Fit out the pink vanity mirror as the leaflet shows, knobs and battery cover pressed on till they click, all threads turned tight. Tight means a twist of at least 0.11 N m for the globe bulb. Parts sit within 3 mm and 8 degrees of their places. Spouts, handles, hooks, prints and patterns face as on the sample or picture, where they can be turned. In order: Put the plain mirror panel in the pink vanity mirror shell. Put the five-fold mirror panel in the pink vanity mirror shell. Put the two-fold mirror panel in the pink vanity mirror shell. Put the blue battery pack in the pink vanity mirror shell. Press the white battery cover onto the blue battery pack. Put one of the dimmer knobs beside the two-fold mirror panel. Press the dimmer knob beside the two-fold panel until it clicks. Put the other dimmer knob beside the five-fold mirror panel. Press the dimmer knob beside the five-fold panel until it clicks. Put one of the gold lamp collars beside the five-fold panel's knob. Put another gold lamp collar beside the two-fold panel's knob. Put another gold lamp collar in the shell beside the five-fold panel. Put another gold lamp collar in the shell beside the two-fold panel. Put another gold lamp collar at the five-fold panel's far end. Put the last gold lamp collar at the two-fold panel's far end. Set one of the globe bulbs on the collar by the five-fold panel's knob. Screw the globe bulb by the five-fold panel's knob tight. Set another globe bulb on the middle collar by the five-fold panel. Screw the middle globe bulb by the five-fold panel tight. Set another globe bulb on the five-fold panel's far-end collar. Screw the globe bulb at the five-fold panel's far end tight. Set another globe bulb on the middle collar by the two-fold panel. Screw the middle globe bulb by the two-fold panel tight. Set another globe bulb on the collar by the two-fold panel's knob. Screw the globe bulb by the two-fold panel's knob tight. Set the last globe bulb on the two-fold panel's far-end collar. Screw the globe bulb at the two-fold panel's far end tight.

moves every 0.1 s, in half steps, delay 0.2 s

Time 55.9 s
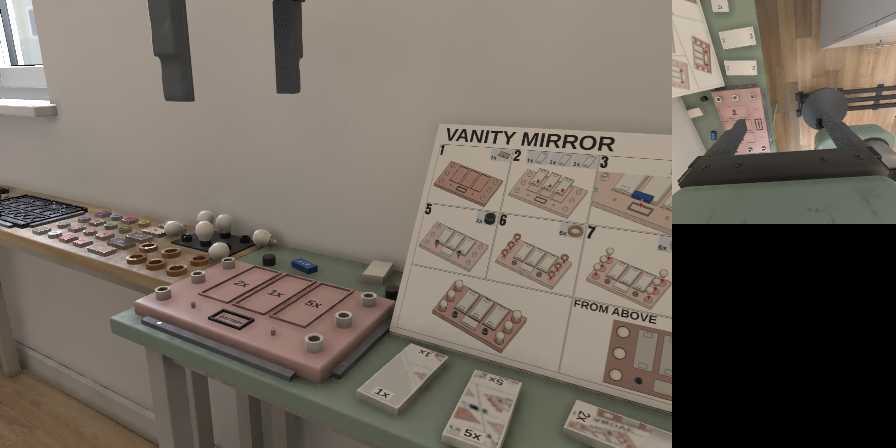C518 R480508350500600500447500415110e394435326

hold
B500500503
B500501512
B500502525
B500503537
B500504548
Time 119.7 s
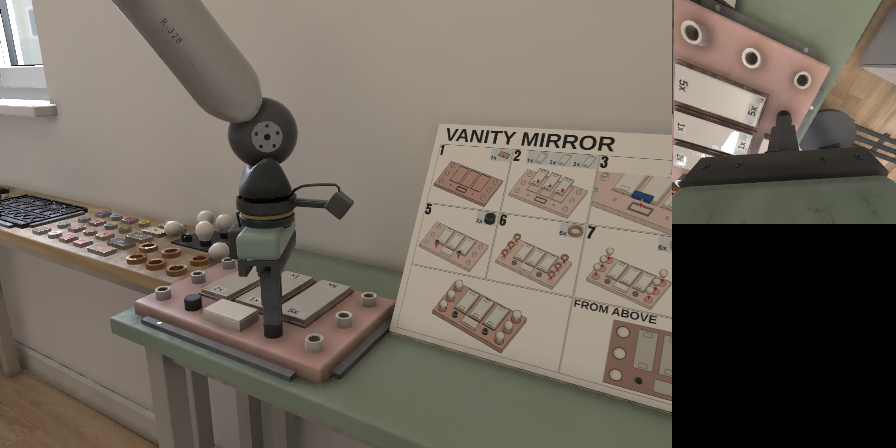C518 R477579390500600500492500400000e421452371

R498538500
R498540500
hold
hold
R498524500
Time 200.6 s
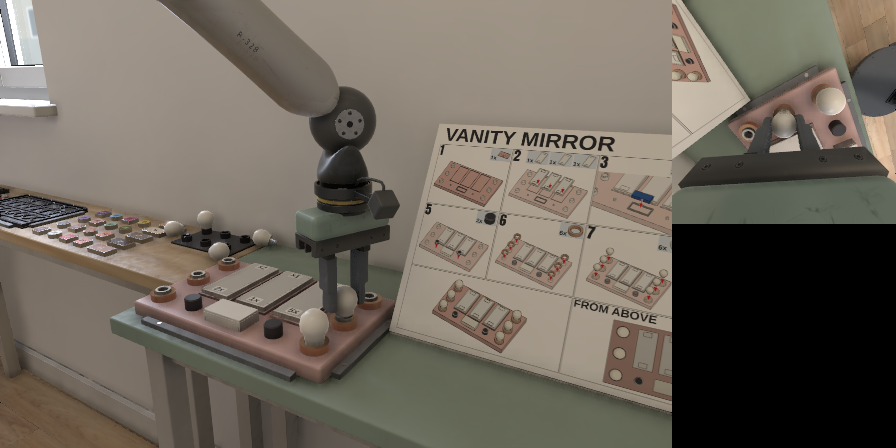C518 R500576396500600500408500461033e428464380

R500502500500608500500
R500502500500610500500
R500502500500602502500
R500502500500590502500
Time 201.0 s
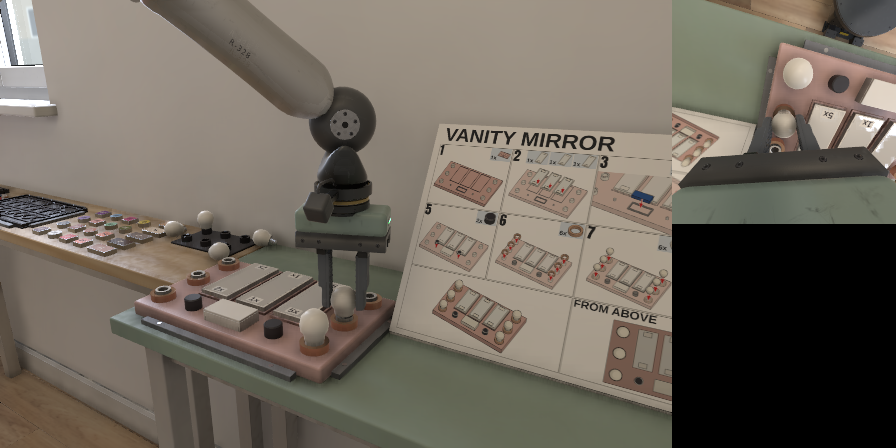C518 R500576396500600500409500542033e425468388

R500502500500564500500
R500502500500530500500
hold
hold
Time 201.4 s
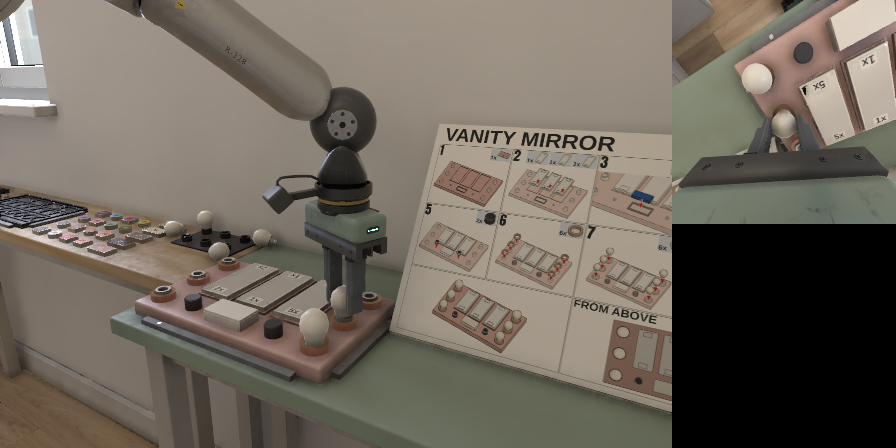C518 R500576396500600500447500585033e423470392

R500502500500500500510
hold
hold
hold
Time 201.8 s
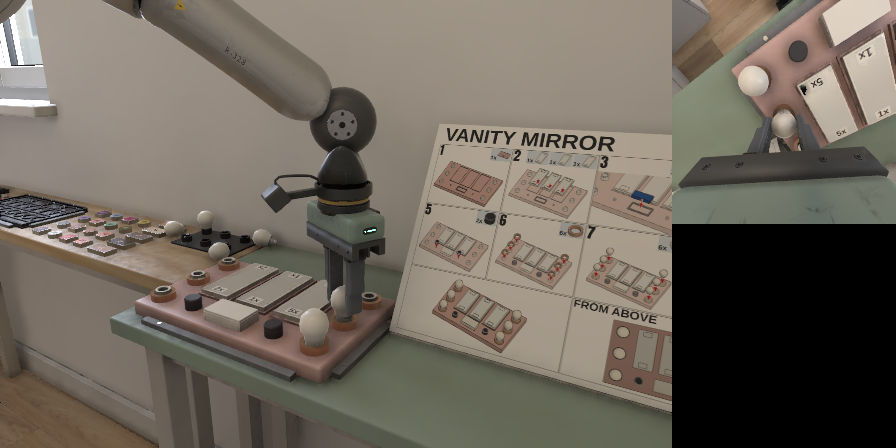C518 R500577396500600500448500585043e423470392

R500500500500494500500
R500500500500464500500
R500498500500432500500
R500498500500410500500
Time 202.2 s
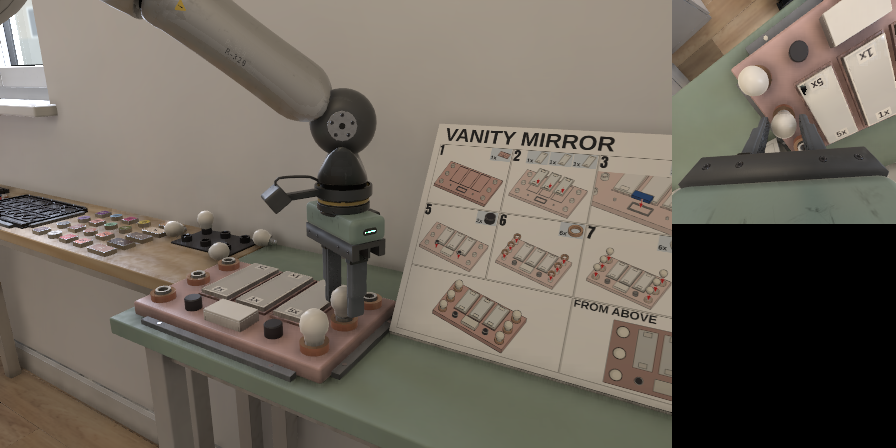C518 R500577396500600500438500579043e423470391

R500500500500396500500
R500500500500392500500
R500498500500392500500
R500500500500392500500
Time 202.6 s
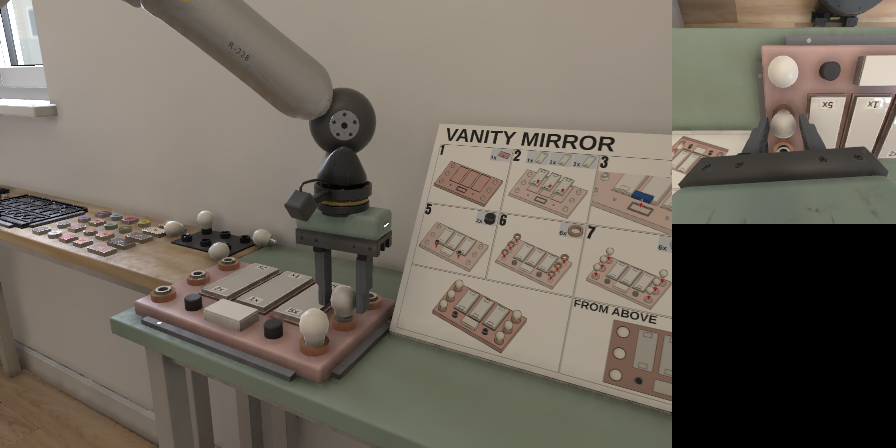C518 R500577396500600500403500525043e426466384

R500500500500392500500
R500500500500390500500
R500500500500392500500
R500500500500392502500
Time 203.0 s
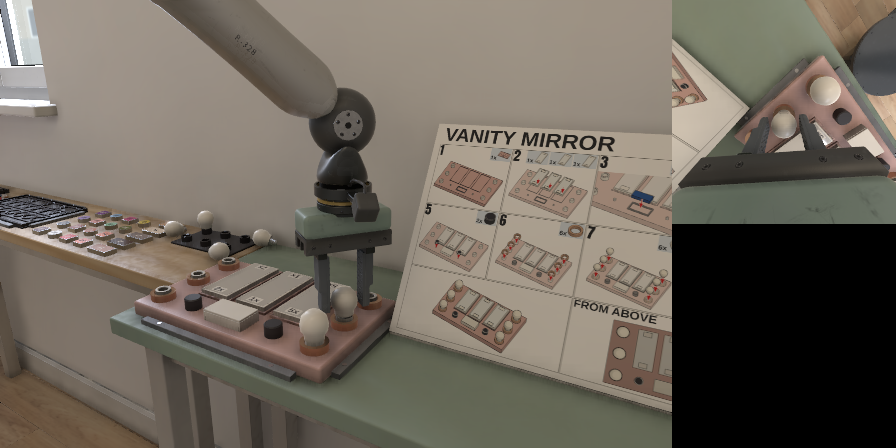C518 R499577396500600500416500446043e430463377

R500500500500392502500
R500500500500392500500e514496472
R500500500500392500500
R500500500500392500500
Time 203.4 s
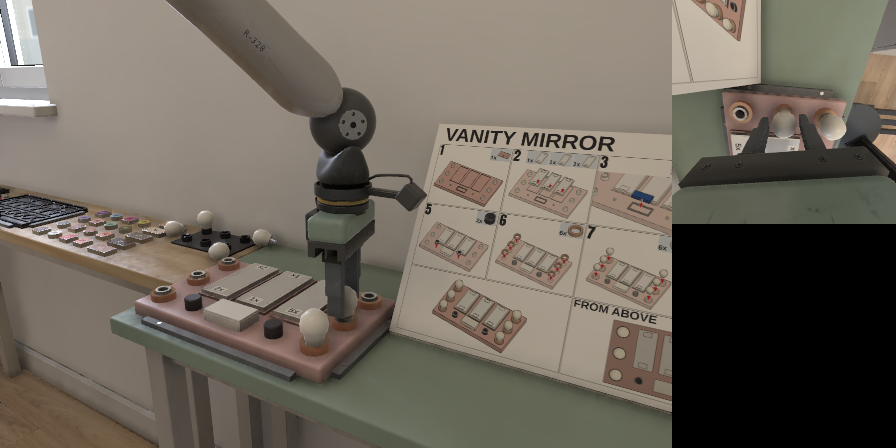C518 R500577396500600500483500401043e433462370

R502500498500392500500
R500500500500390500500
R500500500500390500500
R500500500500392502500
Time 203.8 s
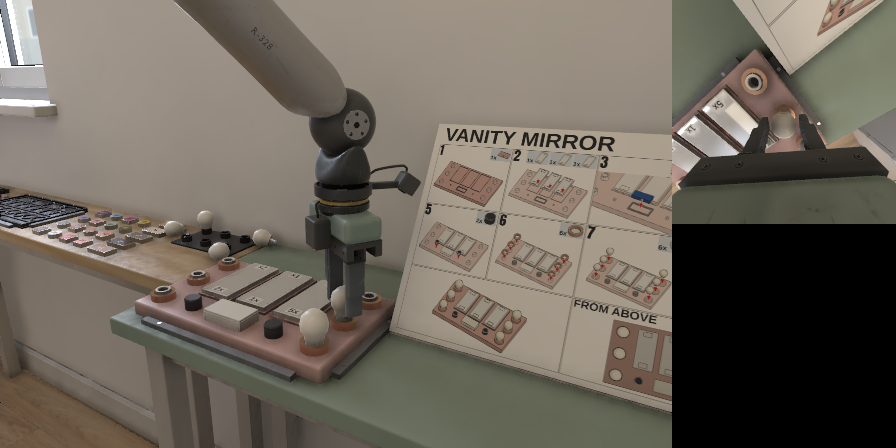C518 R500577396500600500561500421043e437461363

R500500500500392502500
R500500500500392500500
R498500500500392500500
R498500500500392500500
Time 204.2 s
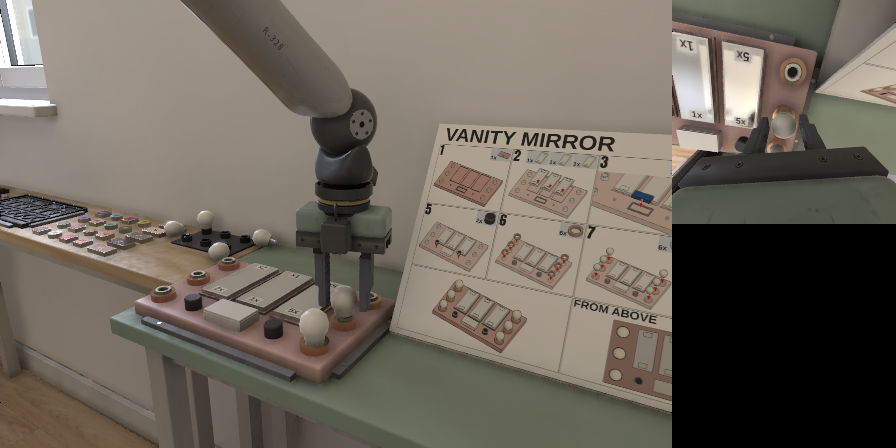C518 R500577396500600500600500492043e441462355

R500500500500392500500
R500500500500392500500
R502500500500392500500
R500500500500392500500
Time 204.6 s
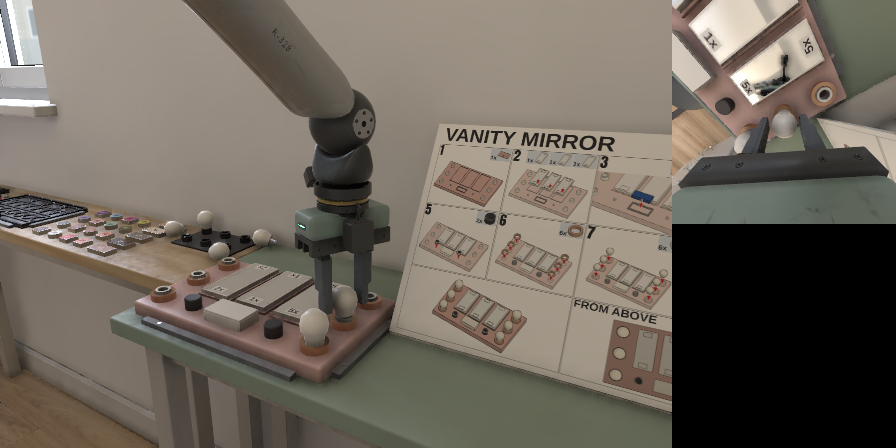C518 R499576396500600500573500568043e445464348

R500500500500392500500
R500500500500392502500
R500502500500392502500e516516472
R500500500502402500500
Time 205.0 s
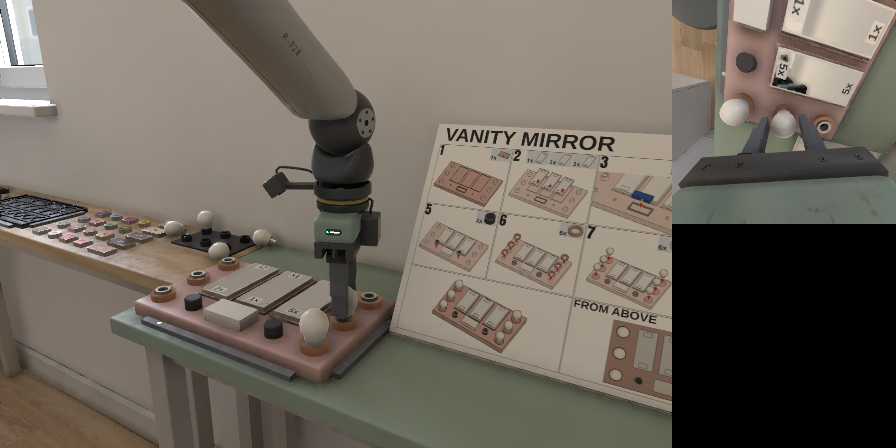C518 R500576396500600499499501600043e449468341

R500500500502418500500
R500500498500452500500
R500500500
hold
